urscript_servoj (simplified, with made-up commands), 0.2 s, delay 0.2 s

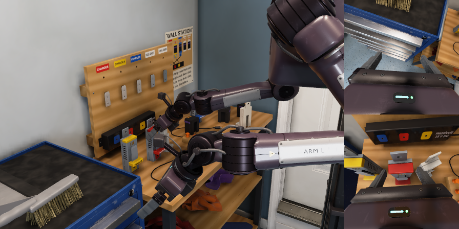R joints 3 12 -19 81 15 -44 22, 586 -233 123, 65 -15 -74, -22 -98 0, 85. L joints -42 3 22 129 -31 -43 22, 365 303 218, 65 -1 -76, 0 -100 1, 110. Torso joints 945. Base. Camera 68 941 719, 33 -87 -37, -94 -34 -3
right: servoj([0.0587, 0.2113, -0.3338, 1.4167, 0.2534, -0.7660, 0.3805])
right: rq_move(58)
left: servoj([-0.7383, 0.0443, 0.3774, 2.2530, -0.5406, -0.7420, 0.3873])
left: rq_move(0)
set_torso([0.945])
set_base([0.000, 0.000, 0.0000])

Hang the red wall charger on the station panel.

right: servoj([0.0944, 0.1973, -0.3280, 1.3428, 0.2359, -0.7289, 0.3876])
left: servoj([-0.7397, 0.0438, 0.3779, 2.2536, -0.5410, -0.7409, 0.3871])
set_base([0.000, 0.000, 0.0001])
